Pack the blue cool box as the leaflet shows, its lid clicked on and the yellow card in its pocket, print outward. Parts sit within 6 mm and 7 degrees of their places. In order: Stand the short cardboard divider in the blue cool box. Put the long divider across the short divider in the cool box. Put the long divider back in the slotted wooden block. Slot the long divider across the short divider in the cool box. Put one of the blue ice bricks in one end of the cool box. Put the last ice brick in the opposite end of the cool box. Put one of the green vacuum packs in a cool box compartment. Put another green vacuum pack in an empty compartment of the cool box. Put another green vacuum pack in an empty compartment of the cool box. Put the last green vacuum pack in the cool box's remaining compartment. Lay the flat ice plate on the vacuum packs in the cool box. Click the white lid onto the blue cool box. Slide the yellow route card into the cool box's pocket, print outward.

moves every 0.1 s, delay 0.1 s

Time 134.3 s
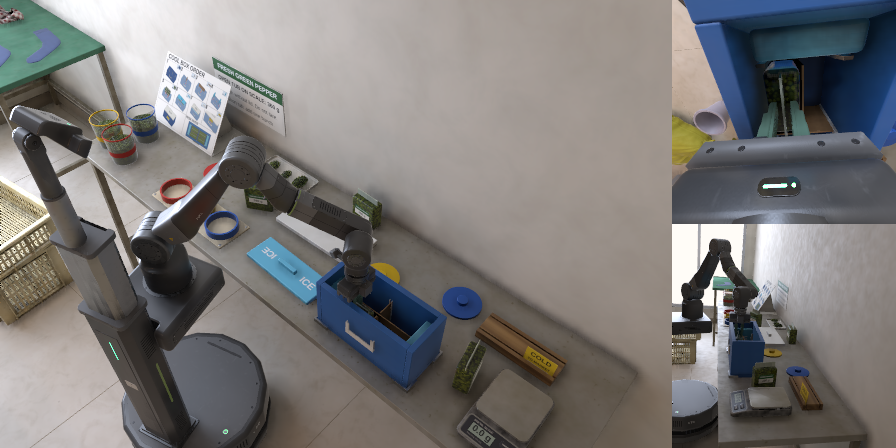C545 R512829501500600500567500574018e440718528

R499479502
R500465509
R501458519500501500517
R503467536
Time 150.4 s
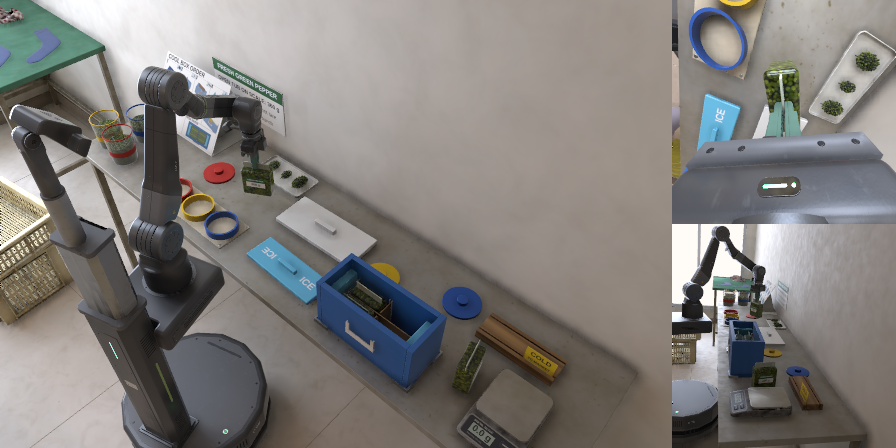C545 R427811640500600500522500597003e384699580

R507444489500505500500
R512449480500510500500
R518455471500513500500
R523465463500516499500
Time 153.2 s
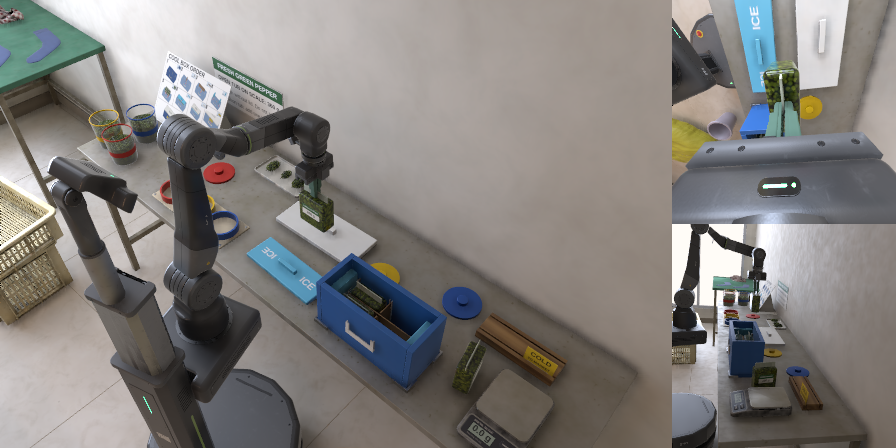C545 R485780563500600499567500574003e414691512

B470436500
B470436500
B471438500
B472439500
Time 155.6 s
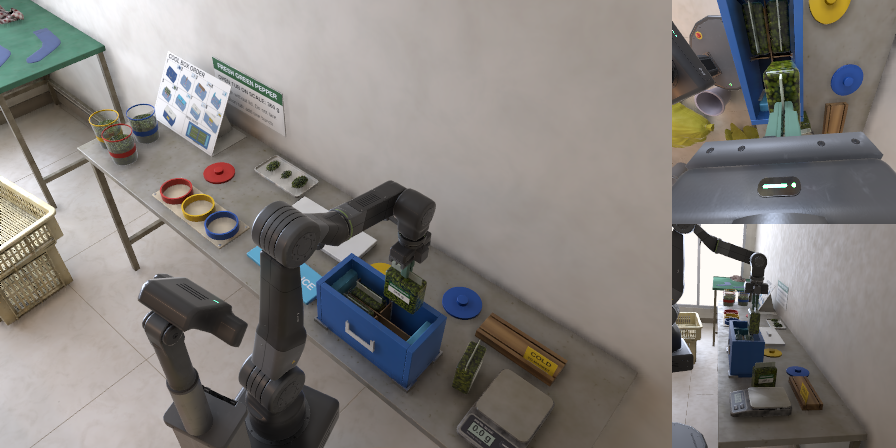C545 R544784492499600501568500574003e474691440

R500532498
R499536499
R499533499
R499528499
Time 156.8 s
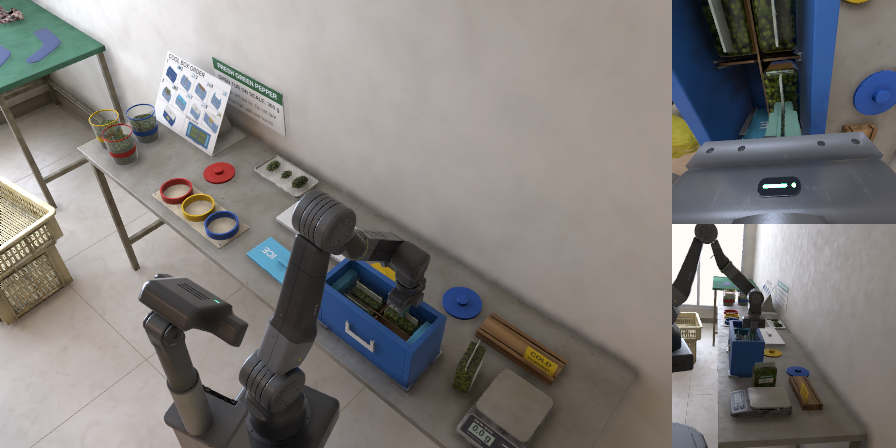C545 R545827491499600501568500574003e492699458

R499505499
R499501500
hold
hold
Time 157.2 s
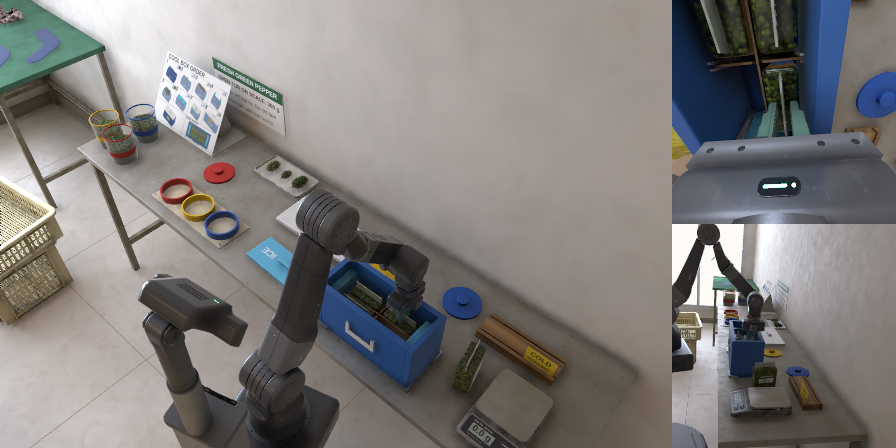C545 R545830491499600501568500574018e494700460

R499499499
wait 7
R498489500
R499477499500501500500
R503462492500505500500
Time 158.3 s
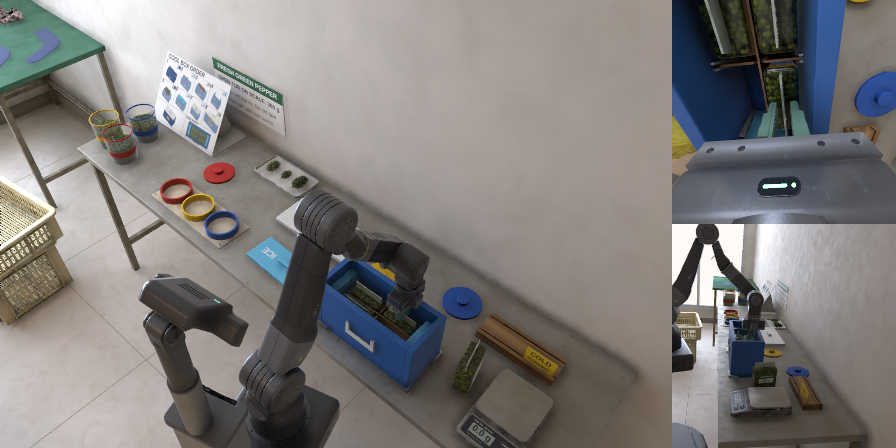C545 R544826491499600501568500574018e493699459

R509454484500511500517
R514460475500519500500
R519473469500524500500
R522484467499526500500
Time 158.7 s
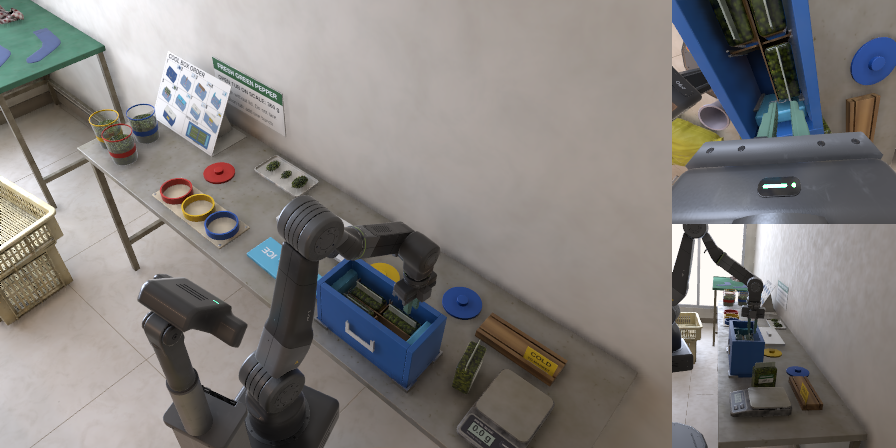C545 R549809483499600502582500557021e486694448

R523491468499527500500
R525496472499527500500
R527501476499527499500
R530506481499527499500
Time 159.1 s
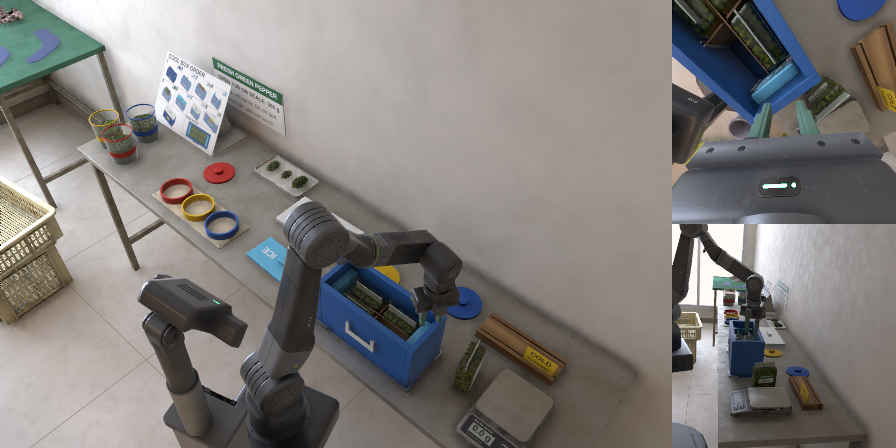C545 R561806470500600502598500519035e488694443

R533511485499526500500
R536516490499526500500
R537520493499526500500
R537522494500526500500
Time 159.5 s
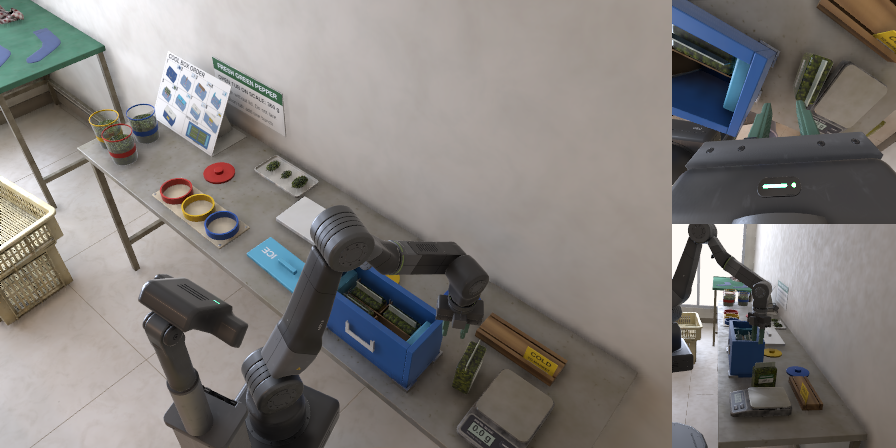C545 R576812464500600500598500478035e501699445

R535524494500525499500
R524523496500517499500
R510520499500508499500
R502511500
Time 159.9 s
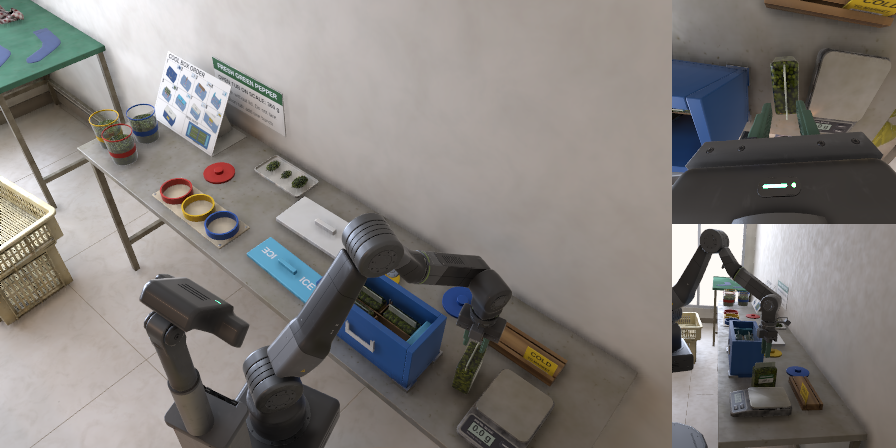C545 R589823462500600500586500449035e516707448

R499503500
hold
hold
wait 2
R499504500500501500500
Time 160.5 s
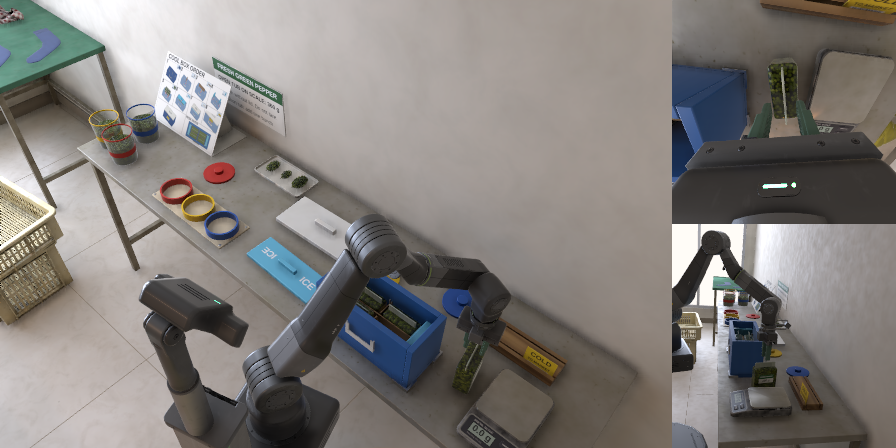C545 R590825462500600500586500449035e518709449

R500510500
R500514500500501500500
R500515500
R499513499
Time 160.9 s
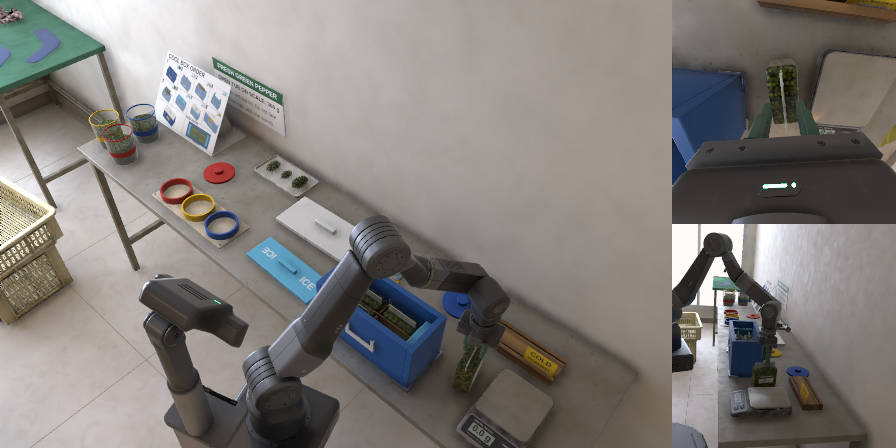C545 R590830463500600500585500447035e520710450

R498511499500500500465
R498507500
R499503500
hold
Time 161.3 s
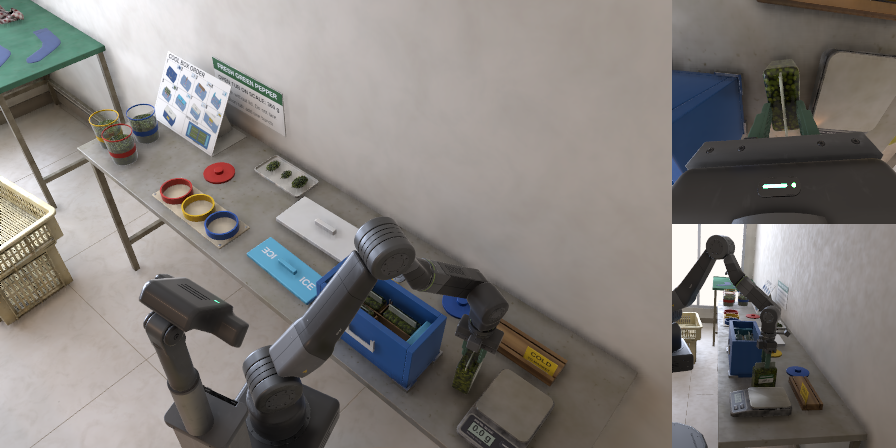C545 R590834463500600500585500447035e522713451

hold
hold
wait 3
R499490500
R499478500
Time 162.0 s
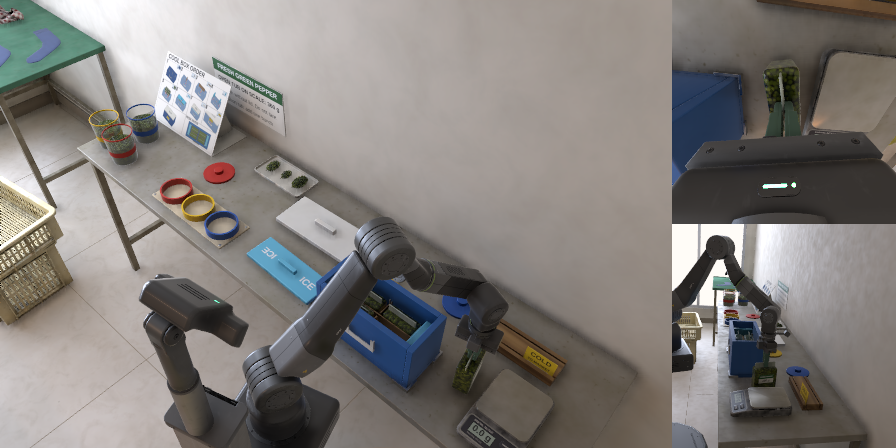C545 R590834462500600500585500447003e523713451

R499460500
R498447499
R497439500500499500500
R494438501500496500500
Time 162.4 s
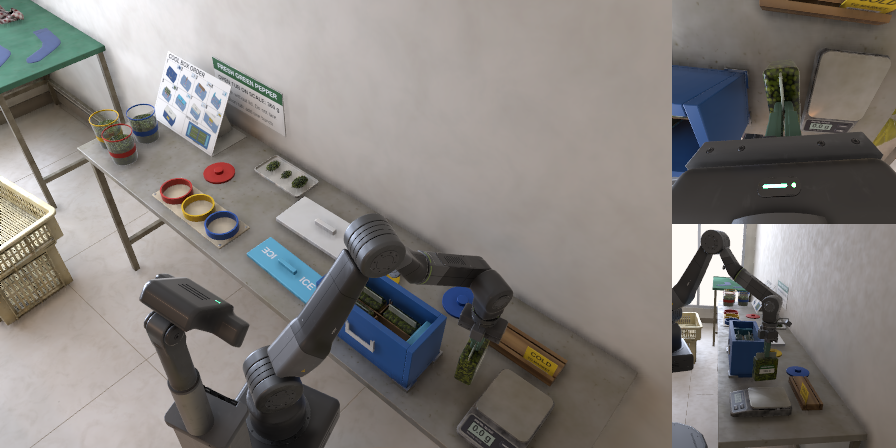C545 R590819462500600500585500447003e515707448

R488440504500491499500
R481442506500487499500
R473446508500482500500
R467452510500478500500
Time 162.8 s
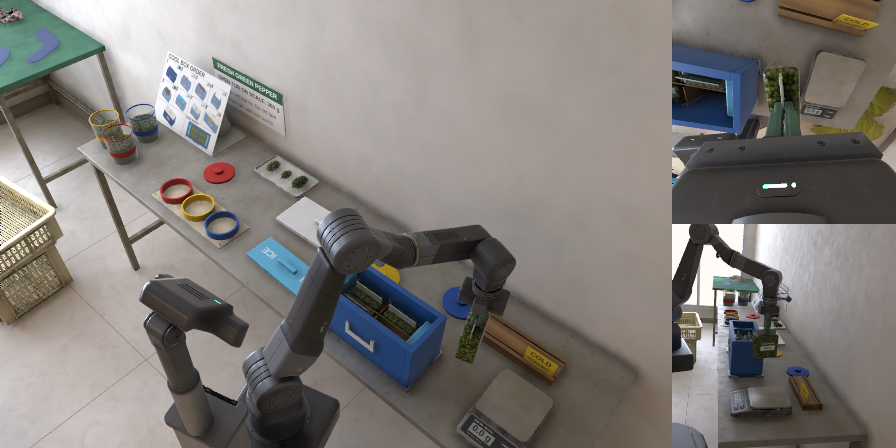C545 R585793464500600500591500458003e502699444

R464460511500475500500
R464468512500474500500
R464478512500475500500
R463487512500475500500
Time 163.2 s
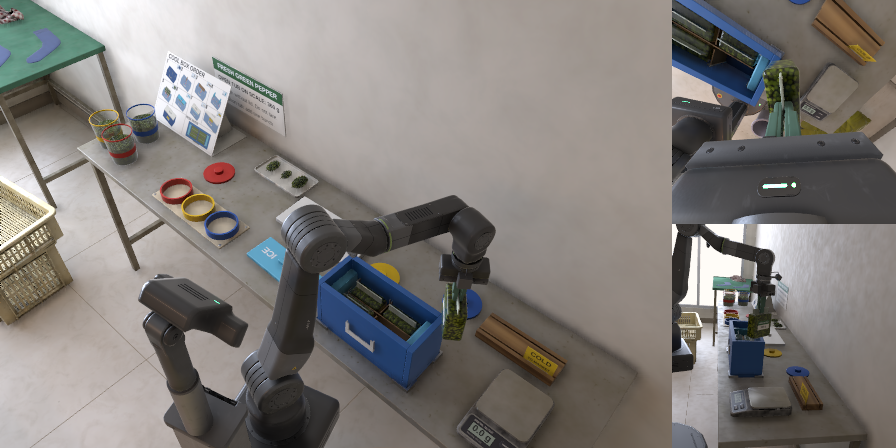C545 R570775469500600499600500494003e486693439

R463494512501474500500
R464500511501475500500
R464507511500475500500
R464513512500475500500
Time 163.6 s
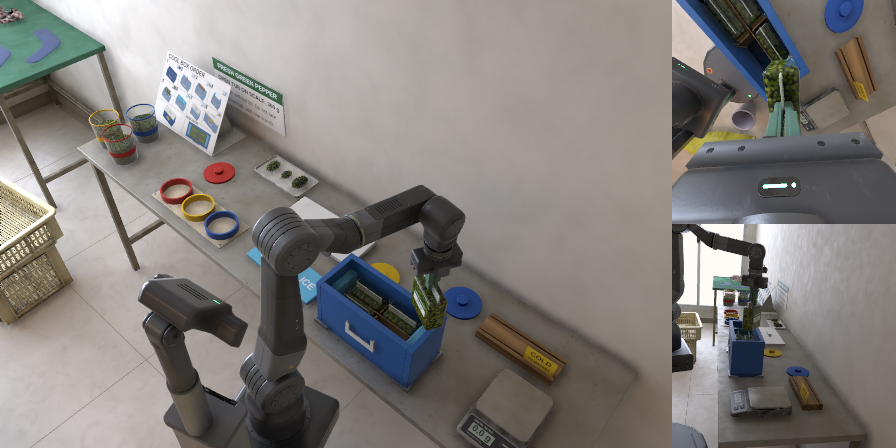C545 R554772474500600500595500532003e474690434

R464517512500475500500
R466518510500477500500
R474514508500482500500
R482509506500488501500
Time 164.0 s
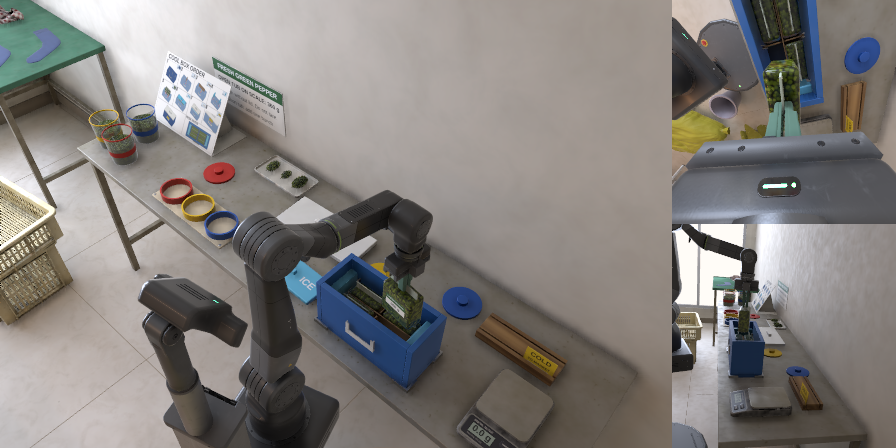C545 R539780479501600500576499565003e466689431

R491503503500494501500
R497500500500498500500
hold
hold
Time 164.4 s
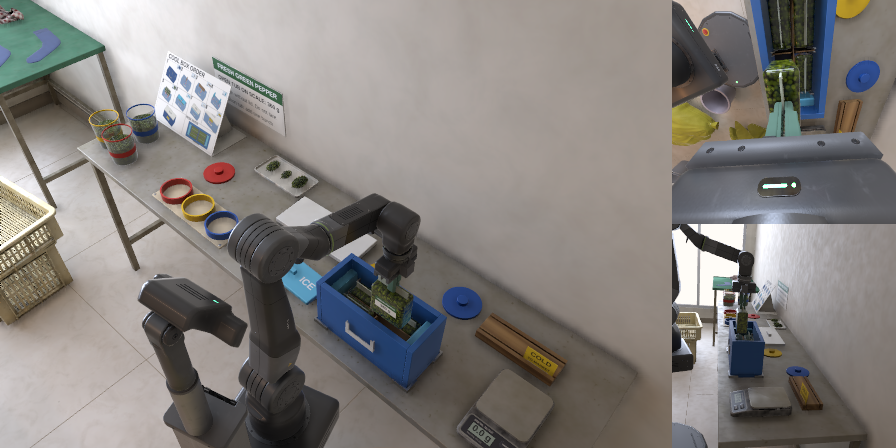C545 R534783480500600500567500574003e465689430

R500508500
R501519499501500501500
R501529499
R500535499
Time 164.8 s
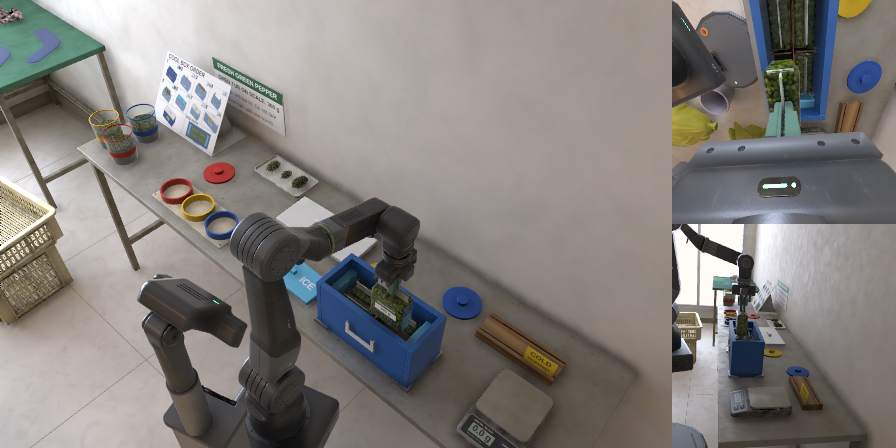C545 R534787480500600501567500574003e466689431

R499535500
R499531500
R499529500
R499529500
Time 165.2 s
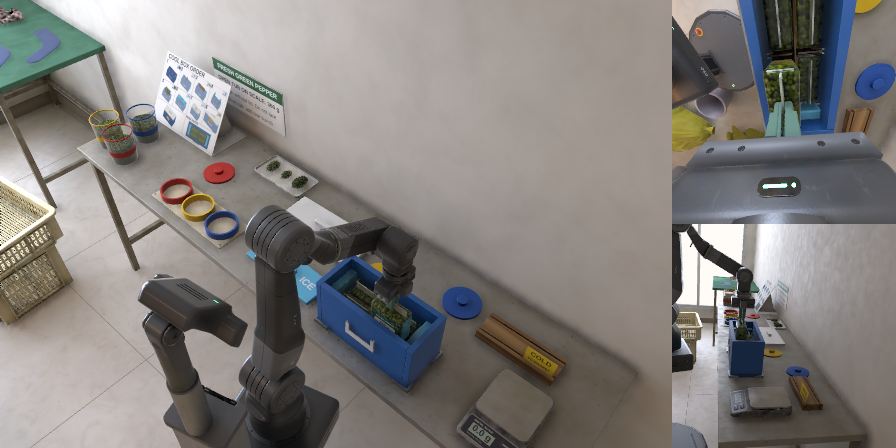C545 R535803480499600501567500574003e472690438

R499533499
R499536499
R499534500
R499529500
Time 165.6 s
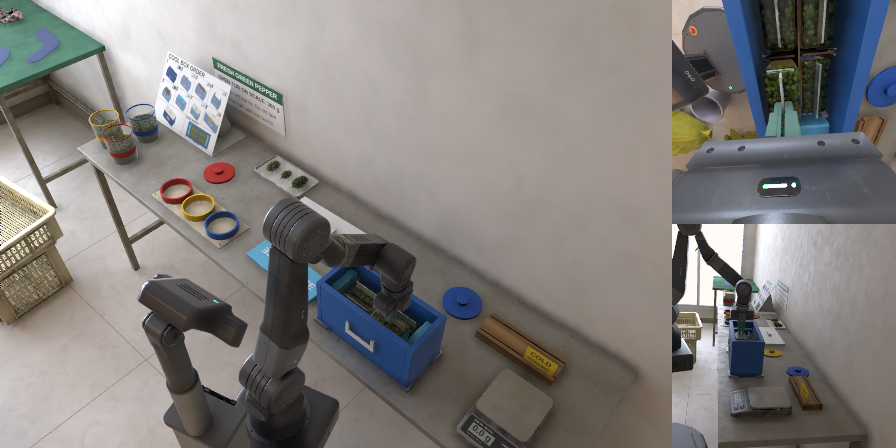C545 R535818480499600501567500574003e480693446

R499521499
R499514499500500500515
R499506499
hold
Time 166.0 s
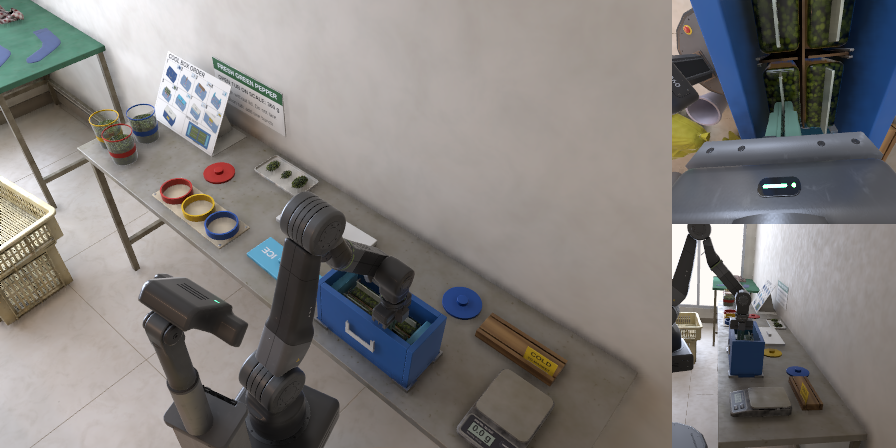C545 R534829480499600501567500574003e487696453

hold
R500500500
hold
hold
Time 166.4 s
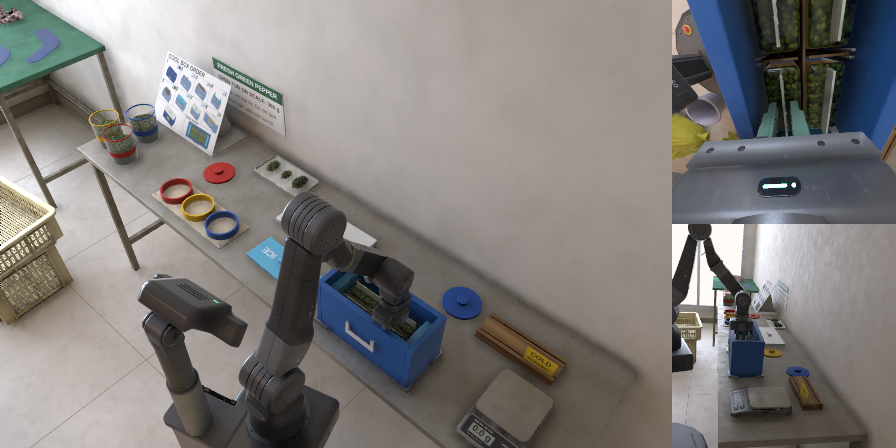C545 R535829480499600501567500574018e487696453

hold
R499490499
R498478500
R496464503
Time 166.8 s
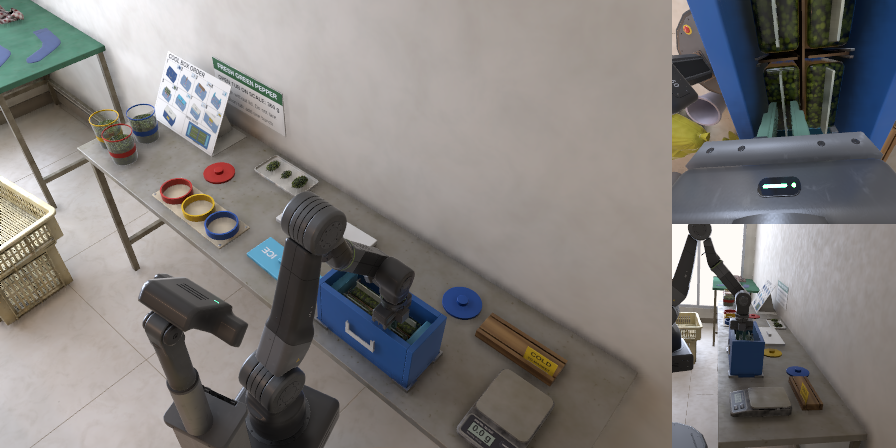C545 R535828480499600501567500574018e486696452

R491454508500500500527
R480456520
R470466531
R463480540
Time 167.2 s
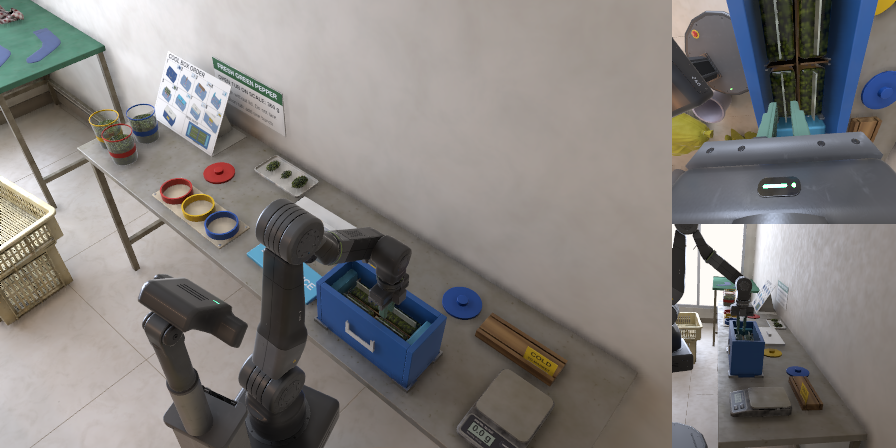C545 R530810485500600501568499574028e474691442

R459491544500501501500
R458496545
R458499545
R457501545500501500500
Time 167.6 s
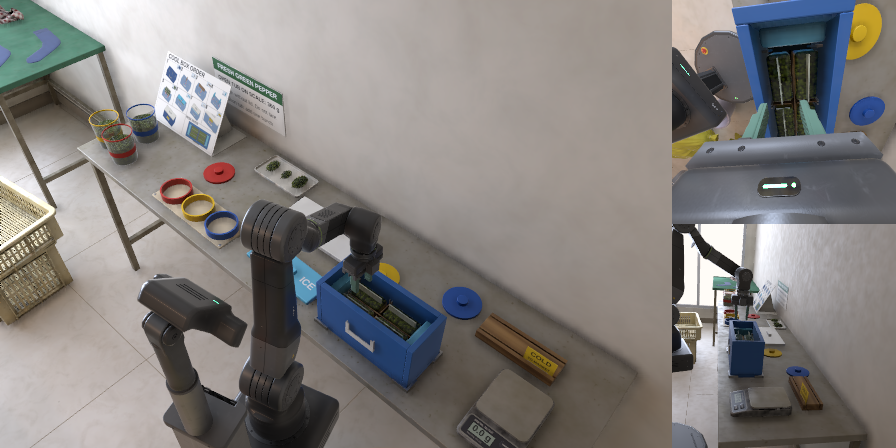C545 R513804503500600500568500573045e468691443

R457504544
R457507544
R458509545
R459511545
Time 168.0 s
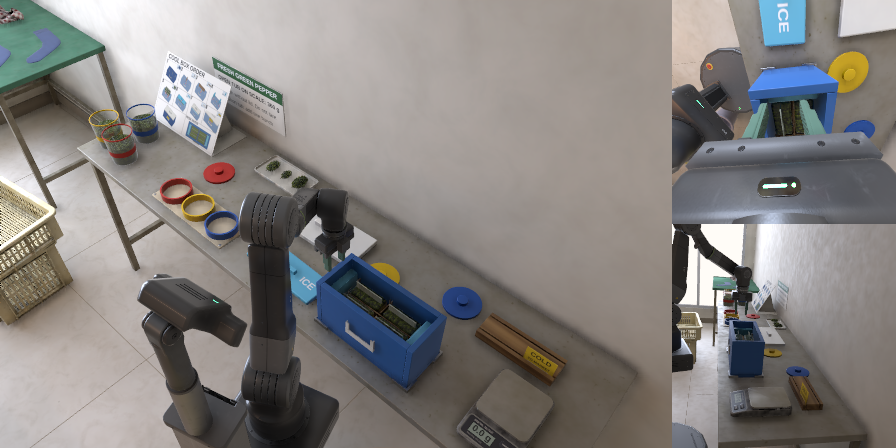C545 R494805522500600500569500573045e465693453

R459514544
R459516543
R459519542
R461525540500501500500
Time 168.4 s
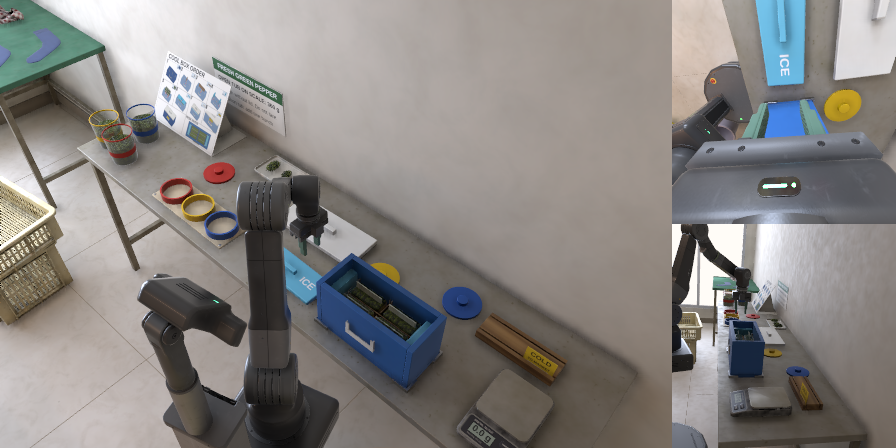C545 R476811541500600500569500573045e460698468

R465532537
R471542531
R478550524
R486554515
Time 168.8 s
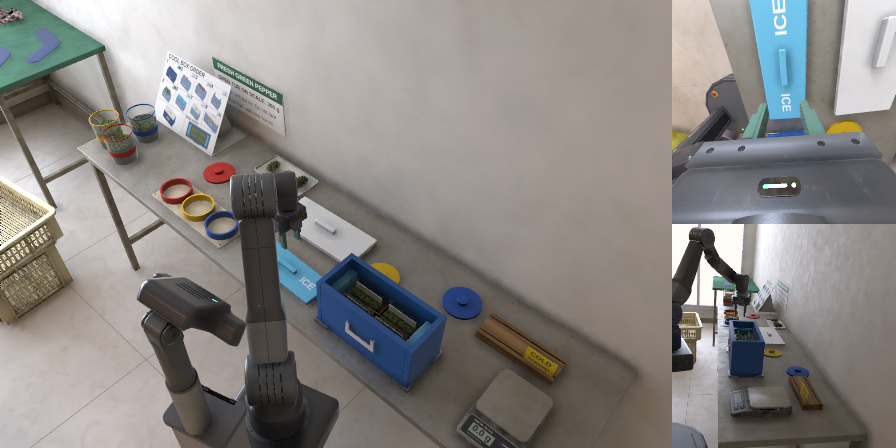C545 R460824557501600499569500572045e453708486

R493552507
R497541501
R499526499
R500512499
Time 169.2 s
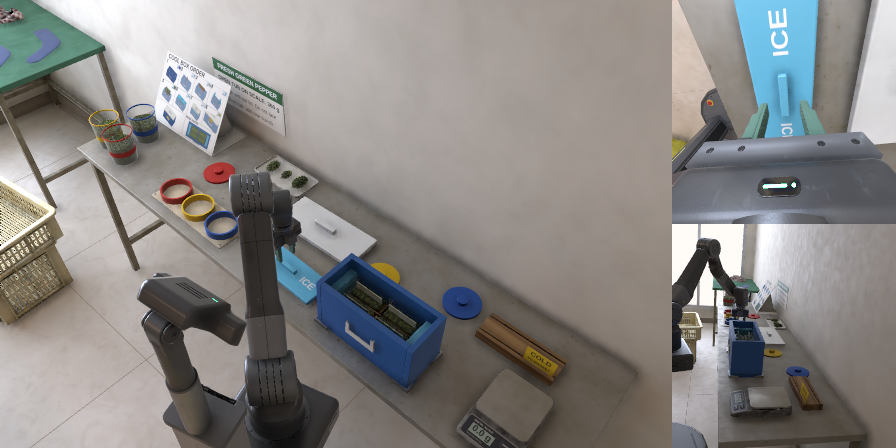C545 R456846562501600499569500572045e449719499

hold
hold
R501499498
R501501498
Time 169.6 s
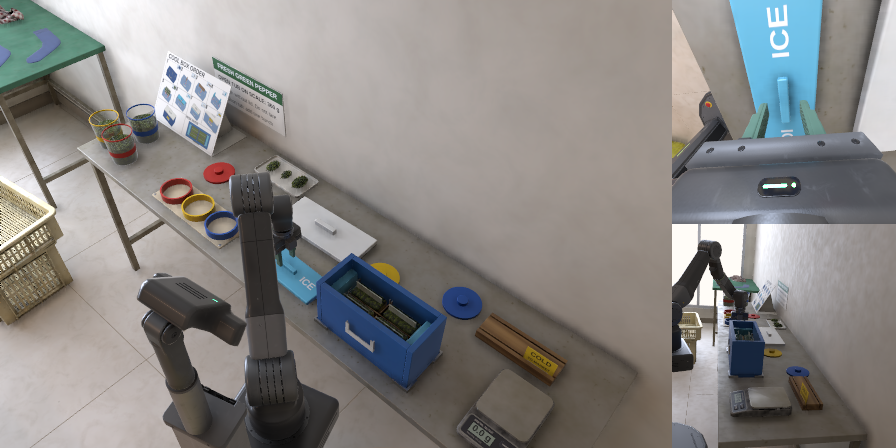C545 R456849562500600500569500572045e449721501

R502507498
R502514498501501501500
R501517498
R501516498500501500460
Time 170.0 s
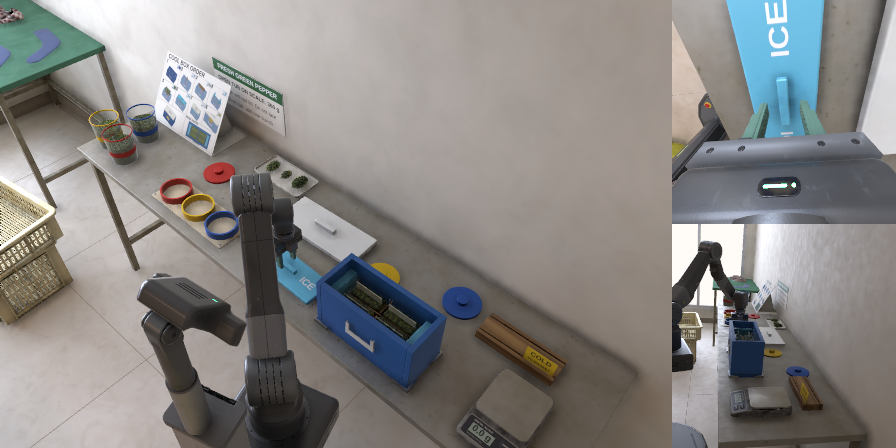C545 R456853562500600500570500572045e449723503

R501510499500500500460
R500504499500500500460
hold
R500500499
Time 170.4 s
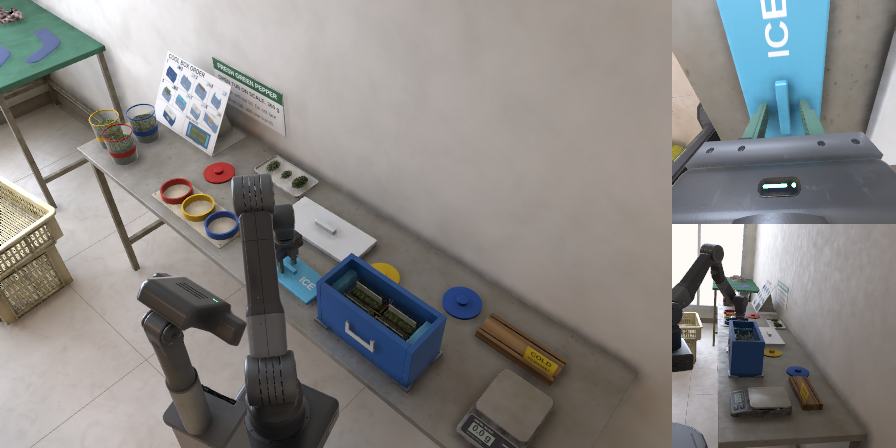C545 R457858562500600500570500571045e449726505

R501500499500500500474
hold
hold
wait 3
R501490499
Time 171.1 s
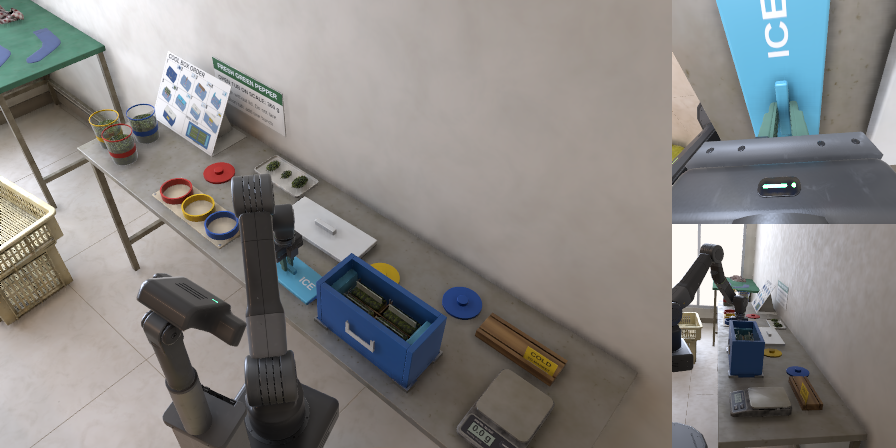C545 R457858562500600500570500571016e448726505

R501479499
R500461499
R500447499
R500439499
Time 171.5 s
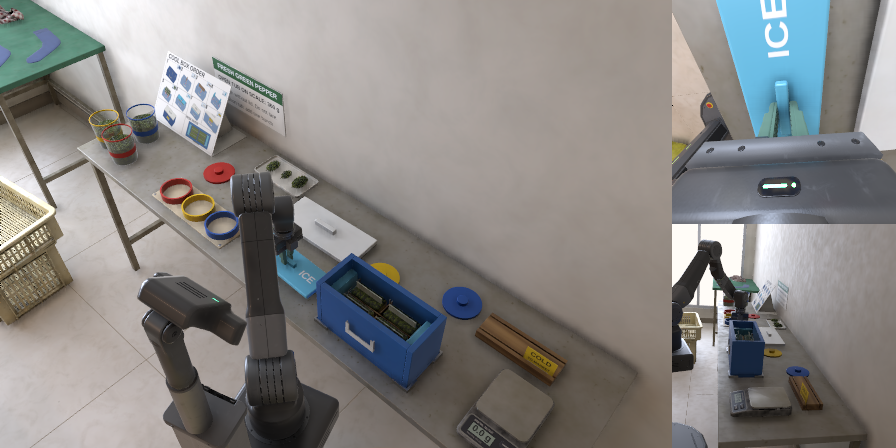C545 R457846562500600500570500571016e449721501

R502438498
R506439494
R512442489
R521448480
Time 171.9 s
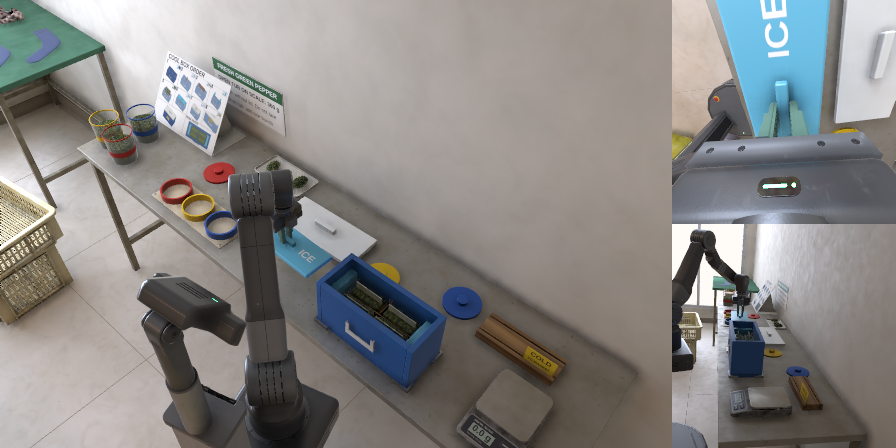C545 R458820560500600500570500571016e452709487

R530457471500499500500
R537471464
R541483460
R543493459
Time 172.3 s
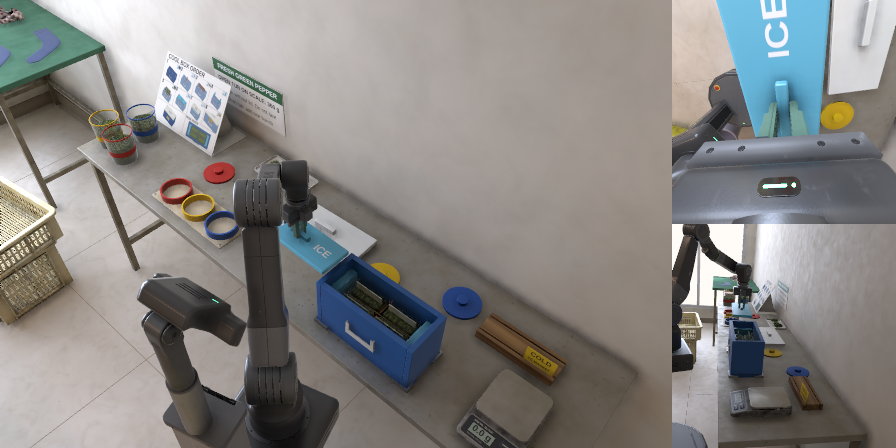C545 R472805547500600500569500572016e458699471

R544498458
R544501457500499500500
R544501457
R545501457
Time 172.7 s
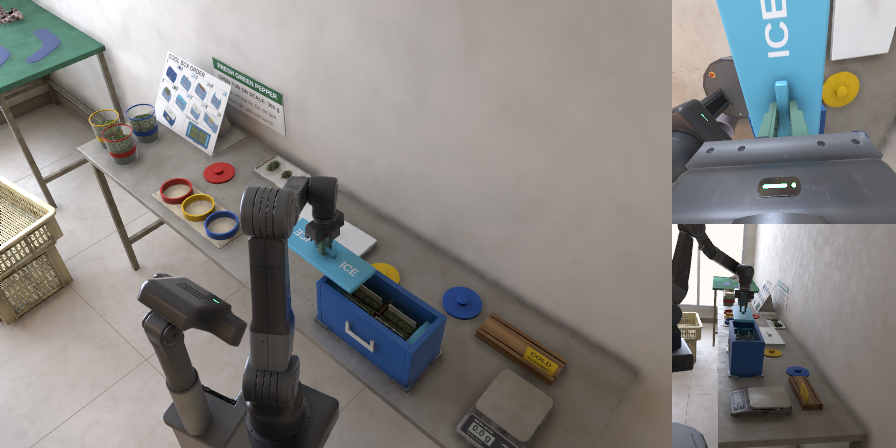C545 R492804529499600500569501573016e464694458

R545501458500500499500
R544501458
R543502458
R542502459500499500500
